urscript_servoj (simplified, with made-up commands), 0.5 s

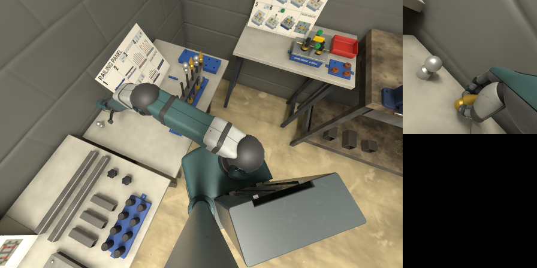R joints -46 74 61 -7 -7, 591 566 32, 24 14 -96, 59 76 26, 14, tips 16 31 124, 24 59 125, 7 59 125. Torso joints 648. Base. Camera -6 158 814, 35 -10 -93, -28 -96 0
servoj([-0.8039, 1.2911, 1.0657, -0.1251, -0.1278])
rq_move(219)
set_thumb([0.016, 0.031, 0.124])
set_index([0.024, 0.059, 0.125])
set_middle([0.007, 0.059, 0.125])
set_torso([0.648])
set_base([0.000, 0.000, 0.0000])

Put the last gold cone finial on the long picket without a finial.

servoj([-0.8134, 1.0752, 1.3456, -0.1773, -0.1037])
rq_move(255)
set_thumb([0.015, 0.039, 0.122])
set_index([0.023, 0.055, 0.124])
set_middle([0.006, 0.056, 0.124])
set_base([0.000, 0.000, 0.0003])
